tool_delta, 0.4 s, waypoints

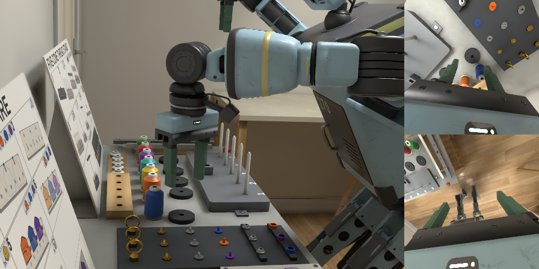R 70 47 1444, 0 100 0, -7 0 100, 110. L -11 298 835, 1 100 0, -72 1 -69, 59. Base. Camera 383, 2 25 97, 100 -7 0

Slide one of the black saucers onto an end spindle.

R500500500 L499503569499500498500 B500500500
